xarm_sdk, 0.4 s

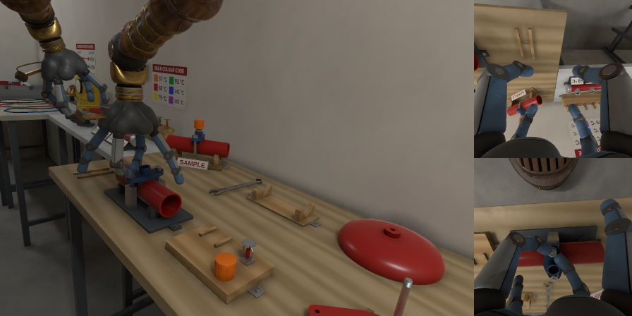R 490 45 976, 0 0 -100, 75 66 0, 13, tips 0 -16 163, 121 0 175, 2 16 162, -121 0 175. L 499 406 1087, 39 15 -91, -70 69 -19, 110, tips 0 65 179, 64 0 179, 0 -65 179, -65 0 178. Base. Camera 199 -593 1238, 69 67 -29, 71 -69 9
right.set_servo_cartesian([489.8, 45.0, 976.4, -180.0, 0.1, 131.6])
right.set_gripper_position(54)
right.move_thumb(0.0, -16.1, 163.4)
right.move_index(121.5, 0.1, 174.5)
right.move_middle(1.6, 16.0, 162.5)
right.move_ring(-121.4, 0.0, 174.6)
left.set_servo_cartesian([499.4, 405.5, 1086.7, -168.1, 22.0, -129.9])
left.set_gripper_position(477)
left.move_thumb(0.0, 64.6, 178.8)
left.move_index(64.4, 0.2, 178.6)
left.move_middle(0.0, -64.6, 178.6)
left.move_ring(-64.6, 0.3, 178.5)
base.move(0.0, 0.0, 0.0)

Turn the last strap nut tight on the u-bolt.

right.set_servo_cartesian([489.6, 44.6, 975.8, -180.0, 0.0, 136.5])
right.set_gripper_position(60)
right.move_thumb(0.0, -17.1, 163.4)
right.move_index(120.7, 0.1, 174.7)
right.move_middle(1.5, 17.0, 162.5)
right.move_ring(-120.6, 0.0, 174.7)
left.set_servo_cartesian([499.5, 405.5, 1086.6, -168.2, 22.0, -129.9])
left.set_gripper_position(479)
left.move_thumb(0.0, 64.4, 178.7)
left.move_index(64.5, 0.2, 178.6)
left.move_middle(0.0, -64.9, 178.6)
left.move_ring(-64.9, 0.3, 178.5)
base.move(-0.1, 0.0, 0.0)
